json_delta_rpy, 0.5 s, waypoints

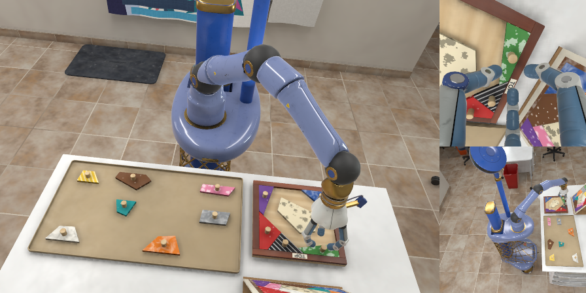R 567 361 985, 14 8 -99, 98 -13 13, 35, tips 0 -25 146, 23 13 147, -22 13 147. Base. Camera 1047 68 1788, -70 0 -72, -8 99 7

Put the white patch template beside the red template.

{"arm": {"position": {"x": 5.9, "y": -198.2, "z": 22.7}, "rotation": {"roll": 8.8, "pitch": -21.2, "yaw": -8.6}, "thumb": {"thumb_x": 0.0, "thumb_y": -0.2, "thumb_z": 0.1}, "index": {"index_x": -0.6, "index_y": -0.2, "index_z": 0.3}, "middle": {"middle_x": -0.1, "middle_y": -0.2, "middle_z": -0.2}}, "base": {"forward": 0.2, "left": 0.2, "turn_left": 0.0}}
